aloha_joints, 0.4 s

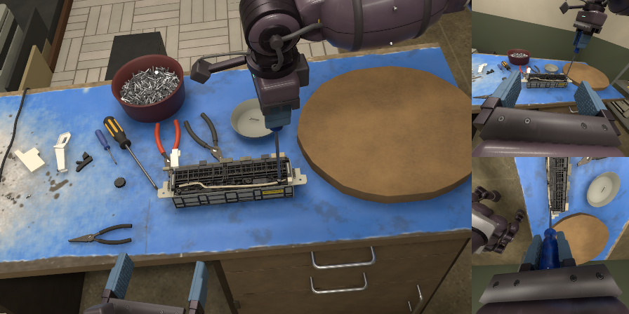R joints 83 65 -69 96 -91 85 -3, 654 -247 259, 2 0 -100, 80 -61 2, 24. L joints 36 39 -36 112 -119 14 -13, 609 37 235, 55 -84 -1, -84 -55 0, 94. Torso joints 216. Camera 329 103 801, 47 -37 -80, -73 -67 -11
[0.625, 0.689, -0.635, 1.956, -2.081, 0.242, -0.227, 1.00, 1.454, 1.128, -1.211, 1.680, -1.580, 1.491, -0.054, 0.26, 0.216]

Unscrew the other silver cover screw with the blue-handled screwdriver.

[0.627, 0.687, -0.632, 1.956, -2.084, 0.247, -0.225, 1.00, 1.452, 1.134, -1.222, 1.679, -1.568, 1.475, -0.956, 0.00, 0.215]
